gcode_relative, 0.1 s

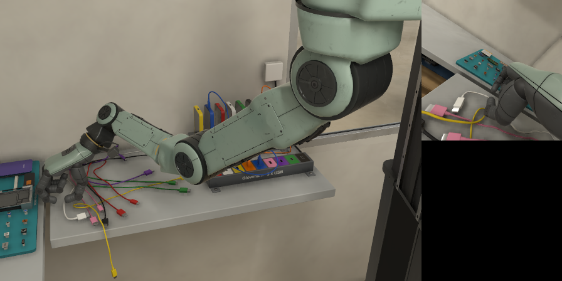R 659 -388 869, 16 18 -97, 94 28 20, 6, tips 22 39 129, 24 75 131, 8 53 88, -13 48 80. Camera 285 672 1612, -2 -88 -47, -100 2 -1

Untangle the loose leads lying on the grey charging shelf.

G91 G1 X-5.3 Y-0.4 Z4.6 A0.4 B0.1 C-3.6 S5.7
M100 (index) 0.2 -1.0 0.0
